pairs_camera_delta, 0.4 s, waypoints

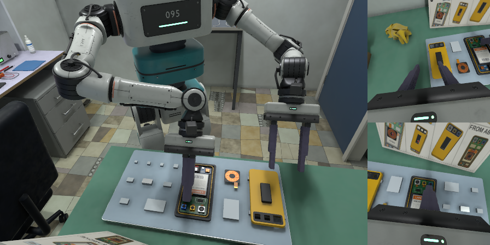R 9 198 627, -5 100 8, -98 -7 18, 0. L 275 115 624, -7 100 2, -98 -7 18, 62. Base. Camera 585, -6 -78 -62

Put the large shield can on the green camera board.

R: position x=-51 y=-37 z=+3 rotation rx=+0.0 ry=+0.2 rz=+0.3 grip=+40 | L: position x=+0 y=-1 z=-1 | base forward=+0 left=+0 turn_left=+0.0
